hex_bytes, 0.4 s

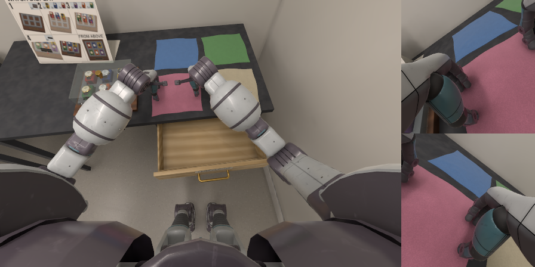R -28 661 555, 0 100 2, -14 -2 99, 55, tips 21 21 153, 30 96 155, 5 96 154. L -224 662 528, 1 100 2, 13 2 -99, 55, tips 21 -20 153, 30 -96 155, 6 -96 154. Base. Head 0 66. Camera 1522, 0 91 41, 100 0 0

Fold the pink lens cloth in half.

8037FF7F9800800800A9080E8AA7EF8007967FA8007CF7FA8028007FB800800800B7580C7167E380188C7ED7F98517F2800800800800800
